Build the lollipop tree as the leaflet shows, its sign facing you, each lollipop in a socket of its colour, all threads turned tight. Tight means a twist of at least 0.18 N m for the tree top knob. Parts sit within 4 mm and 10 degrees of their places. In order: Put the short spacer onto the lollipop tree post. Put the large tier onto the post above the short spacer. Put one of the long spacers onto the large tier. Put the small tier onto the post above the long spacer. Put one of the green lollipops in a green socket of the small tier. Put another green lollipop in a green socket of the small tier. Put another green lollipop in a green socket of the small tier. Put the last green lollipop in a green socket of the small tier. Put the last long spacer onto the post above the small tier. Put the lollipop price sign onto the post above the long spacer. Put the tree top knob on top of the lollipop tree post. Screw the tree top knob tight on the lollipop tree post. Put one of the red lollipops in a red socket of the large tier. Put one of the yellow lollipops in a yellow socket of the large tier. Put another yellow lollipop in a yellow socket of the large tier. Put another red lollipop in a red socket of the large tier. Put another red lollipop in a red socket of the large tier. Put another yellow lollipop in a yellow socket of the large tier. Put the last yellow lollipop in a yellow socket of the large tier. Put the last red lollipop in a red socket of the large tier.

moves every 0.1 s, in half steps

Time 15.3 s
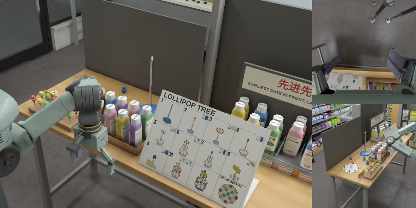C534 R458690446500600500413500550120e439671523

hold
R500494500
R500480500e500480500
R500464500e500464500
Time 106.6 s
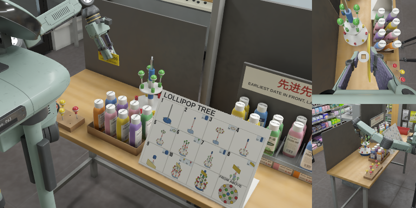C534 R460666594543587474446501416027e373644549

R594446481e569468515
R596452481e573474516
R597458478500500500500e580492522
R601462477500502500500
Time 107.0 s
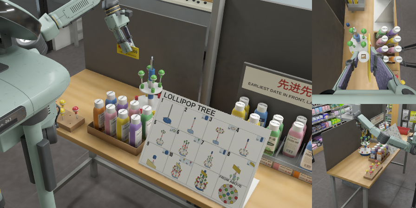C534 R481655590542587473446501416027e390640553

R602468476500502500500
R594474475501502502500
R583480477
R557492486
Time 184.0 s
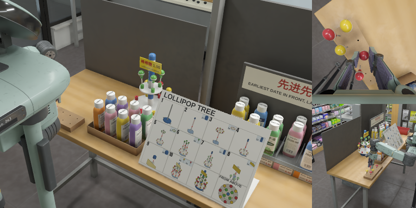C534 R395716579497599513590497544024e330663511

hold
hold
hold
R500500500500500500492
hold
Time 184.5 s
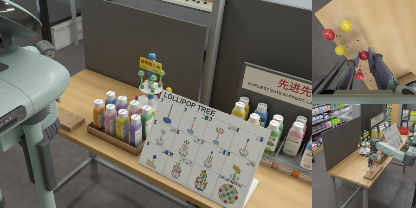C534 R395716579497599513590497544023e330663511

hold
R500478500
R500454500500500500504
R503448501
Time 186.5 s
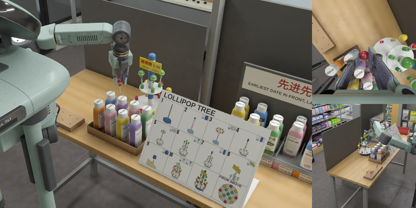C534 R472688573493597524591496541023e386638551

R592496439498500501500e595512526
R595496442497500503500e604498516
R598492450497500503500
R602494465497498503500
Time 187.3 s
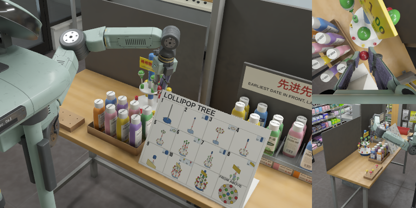C534 R513688563488598518590503544023e431641553

R546546561496498495500
R527546545
R510540526500500496500
R503524512
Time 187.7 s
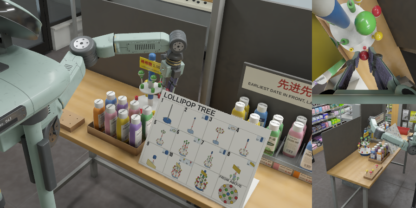C534 R520698572490598515590502544023e437647555

hold
hold
hold
R500508500499500503500
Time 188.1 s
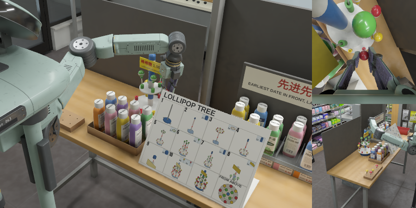C534 R520699573490598515590502544023e436648555

R500516500497500503500
R500520500
R499520503
R498518501
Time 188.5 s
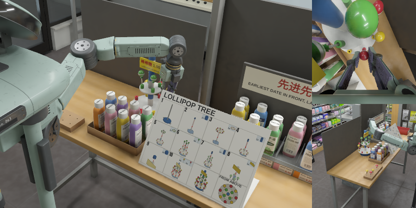C534 R520703573489598514589503544023e437650555

R498516501
R498510501
R500504500
hold
hold
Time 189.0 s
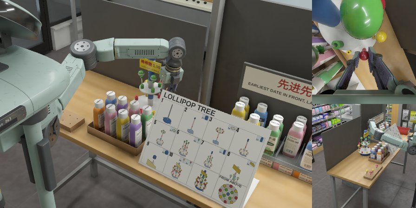C534 R520705573489598514589503544023e437651556

R500500500500500500510
R500500500500500500508
hold
hold
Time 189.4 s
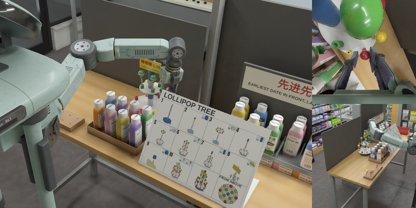C534 R520705573489598514589503545031e437651556

hold
hold
R501478497
R501454493
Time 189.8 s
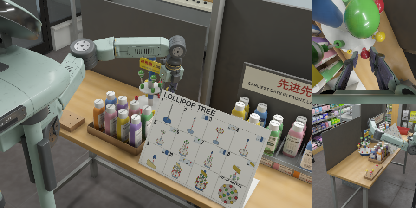C534 R520702573489598514589503544031e437650556

R496438480499498503500
R487434467499494503500
R465440450496490500500e471470497
R441450440491486499500e446478505
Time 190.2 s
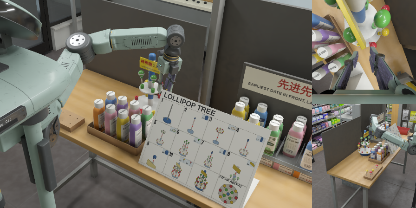C534 R515689564488599511587505549031e434643554

R419466449490482496500
R401480462486480493500
R391490477485480489500
R388498489486480486500
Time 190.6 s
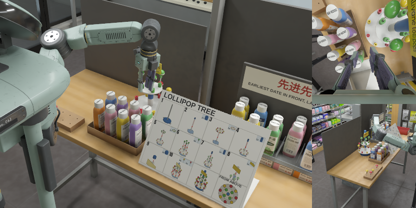C534 R493684556495600502579503561031e411641556

R387502498485482484500
R385504503484482483500e356542491
R385506508486482482500e358550480
R390508510488482481500e366554468
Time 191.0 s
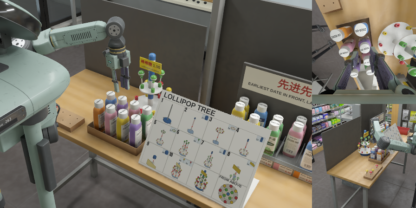C534 R469685557509599493571498571031e380648553

R390508510488484481500e372560457
R388510511486486482500e379566447
R386518512486488482500e392570440
R392524511488492486500e402552429
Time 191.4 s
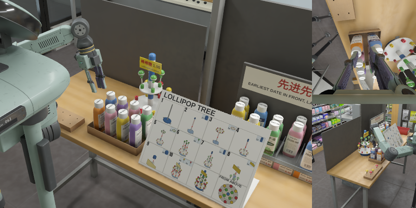C534 R444688559525596486563495578031e353663542

R392532511487494488500e412538421
R394534510487494488500
R392538511487494490500e433538419
R392540511488494492500e444522419
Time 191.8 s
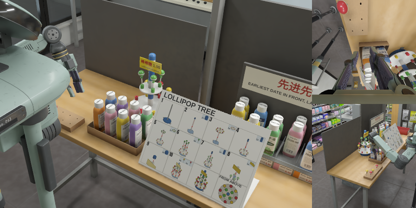C534 R421696562534592479559497581031e336672524

R397540511488494492500e454512424
R399540511488494492500e463508431
R417534508491496493500e474502446
R436530507494498496500e484486459
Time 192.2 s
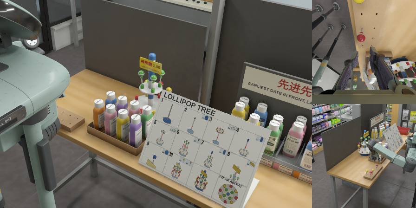C534 R401704564541587473556500583031e327675509

R465532503e490492474
R488532503500500500500e496506491
R498520501500500500500
hold
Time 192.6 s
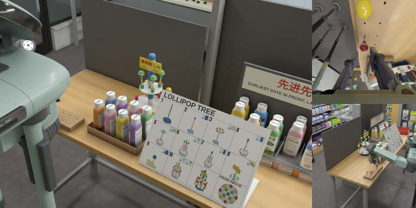C534 R398709564542586472555500583031e326675506

hold
hold
R501512502503500501500
R500526500505500502500
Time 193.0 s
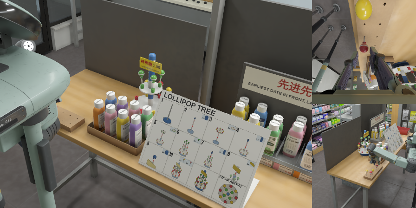C534 R398711564541587473555499583031e326675506

R502532499505500502500
R502530499
R500520500
R500510500500500500487
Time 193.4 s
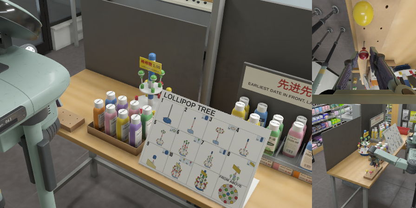C534 R398716564540588475555498583031e325678504

hold
R500500500
hold
hold
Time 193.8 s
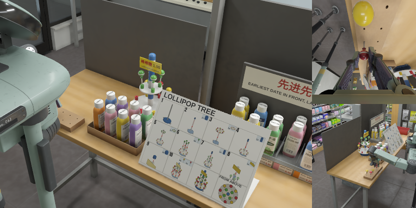C534 R398716564540588475555498583023e325678505

hold
R500500500500500500492
hold
hold
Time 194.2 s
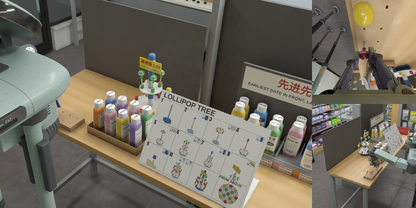C534 R398716564540588475555498583023e325678505

R500476500
R500454500
R503450501
R508460503
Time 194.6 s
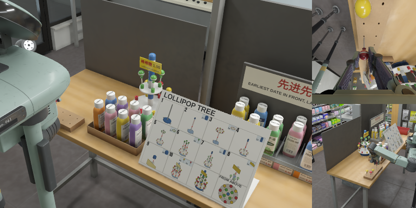C534 R398708564540588475555498583023e326674505

R529472512
R552486522498500501500
R578492533
R594492542
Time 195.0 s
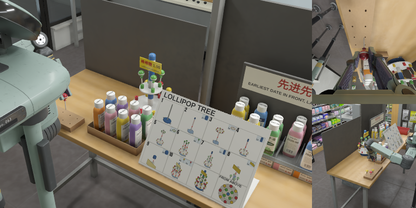C534 R412704570540588474556500583023e331669515

R599490542499500498500
R604488544e560492586
R603490542499500498500
R605490542497500499500
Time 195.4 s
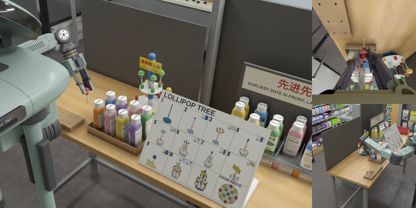C534 R434702579540587472556501583023e344667534

R603490541497498499500
R605492542
R604494540499498498500
R606492537497498499500
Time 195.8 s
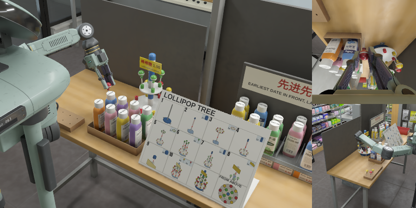C534 R457700588540586470556503583023e362664548

R605492535
R607490535
R601492530499498498500
R588494527
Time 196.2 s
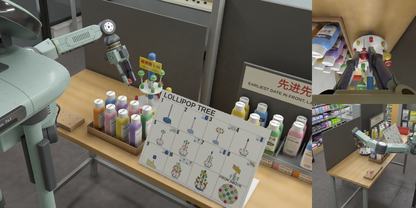C534 R480698595541586468555505583023e383662558

R559502517
R532508509
R509506505
R501502502
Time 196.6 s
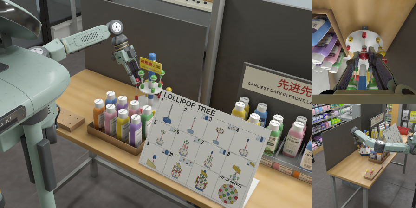C534 R486699597541586469555504584023e391662560

hold
hold
R501508502499500498500
R501516502
R500520500499502498500
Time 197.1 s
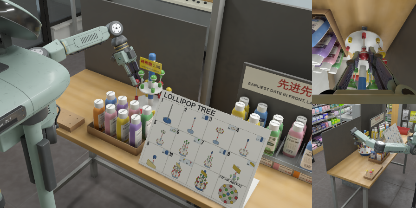C534 R486701597542585469555504584023e390663561

R500520500
R500520500
R500516500
R500510500
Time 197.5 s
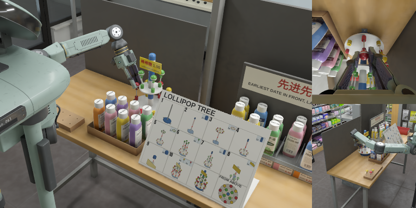C534 R486705597542585468556504583023e390665561

hold
hold
hold
R500500500500500500510
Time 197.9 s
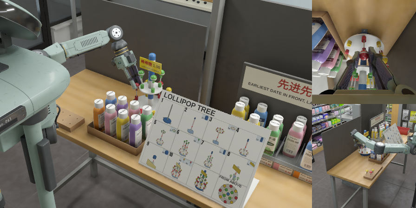C534 R486705597542585468556504583023e390665561

R500500500500500500508
hold
hold
hold
hold
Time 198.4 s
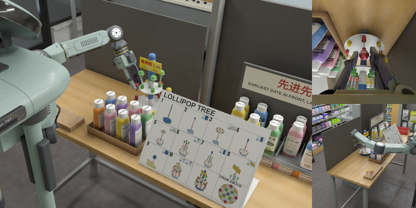C534 R486705597542585468556504583031e390666561

R497482503
R491466506
R482468503503500501500
R471476499503502503500
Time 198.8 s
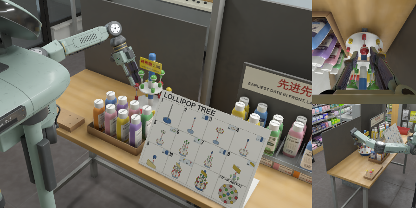C534 R484700597542585469556503583031e389663560

R445480492507506506500
R419480487512510508500
R404478483516512507500e424482468
R400480482516512508500e426486465
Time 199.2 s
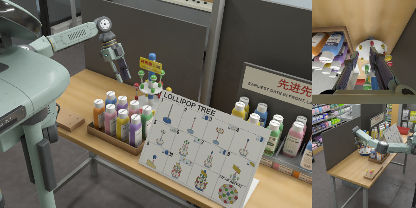C534 R468696595536589474561499579031e377658555

R394484483517512510500e425482459
R396488482518514512500
R393496481520516513500
R395502480522516513500
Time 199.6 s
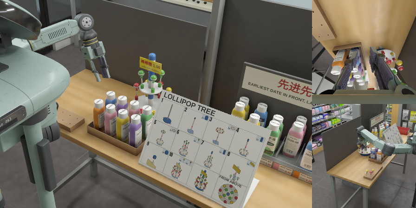C534 R445693591526595485569492572031e360654545

R395508480522516513500
R395512480522518511500
R397514479523520508500
R395514480522520506500
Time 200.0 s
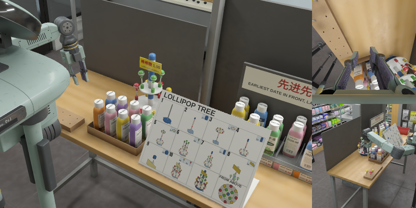C534 R422695586518598500578486561031e343655529

R396516477520522503500
R400520476519524499500
R397524475520524496500
R399524474520522496500
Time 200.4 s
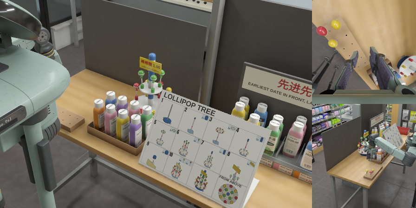C534 R399700581520597512587476543031e328664509

R403524472517522495500e458572402
R410524474517522493500
R427524480512518493500
R451518485507512495500
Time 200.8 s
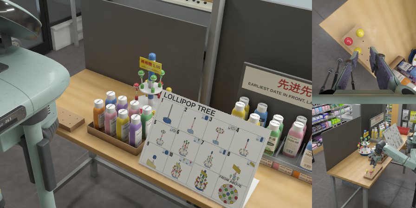C534 R380705575528594521591467525031e321680489

R476522495504506499500
R497526499
R505518502
R504506500
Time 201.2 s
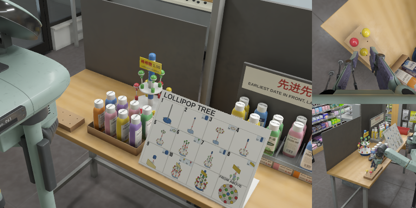C534 R377709575529593522591466522031e321684485

hold
R500500500
R500502500
R503514501501500497500
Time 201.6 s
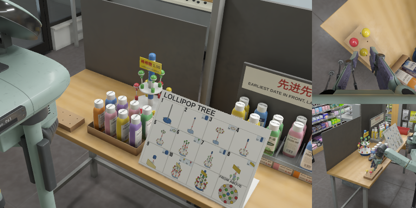C534 R377710575529593522591466522031e321684485

R506524504502500495500
R508528503500500496500
R510528503
R507520501
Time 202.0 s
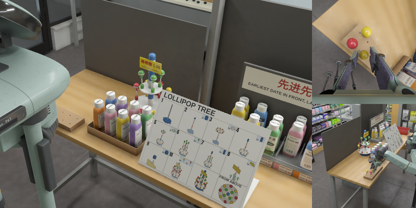C534 R379716575532592522590463522031e321688485

R503510501500500500487
hold
R500498500
hold
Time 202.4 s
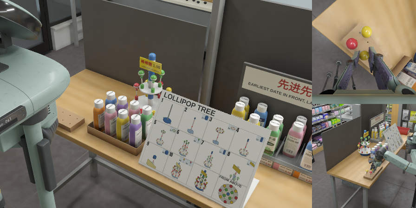C534 R379716575532592522590463522025e321689485

hold
hold
hold
R500500500500500500490
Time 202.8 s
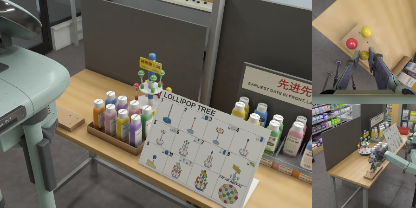C534 R379716575532592522590463522024e321689485

hold
hold
R500478500
R500458500
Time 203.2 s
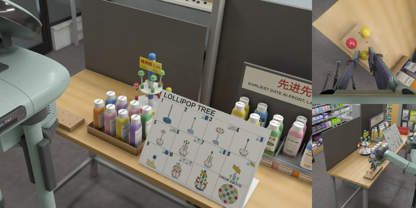C534 R379713575532592523590463522024e321688485

R502452499
R509456501
R527466502502502499500
R546478501
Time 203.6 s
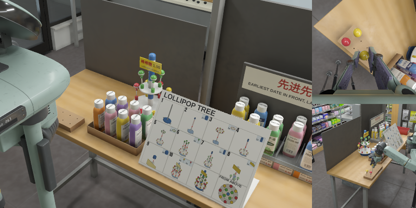C534 R383705575532592523591463521024e321682488

R574476500504502499500
R594472503504504500500
R602472502504504500500
R602472502506504498500
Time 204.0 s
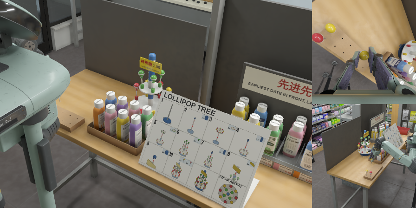C534 R403699576532591525591463518024e324675499

R603470504507504497500
R604470506507504497500
R602470506507502497500
R600470507509502496500
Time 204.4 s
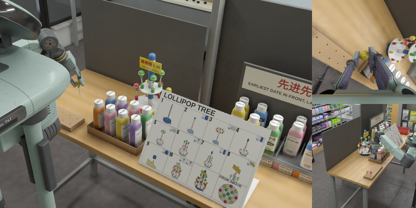C534 R426692577534590529591461514024e330666514

R603470508511504496500
R603472508513504495500e548470565
R605476505515504494500e551472563
R602482497513506495500
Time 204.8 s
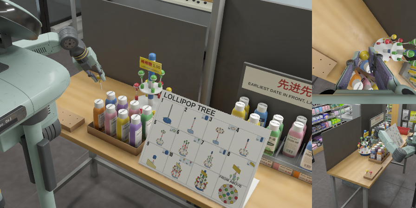C534 R449686578537585536590457507024e341659528

R604490486511506496500
R605498477509506496500
R599506468506506498500
R596514461500506500500
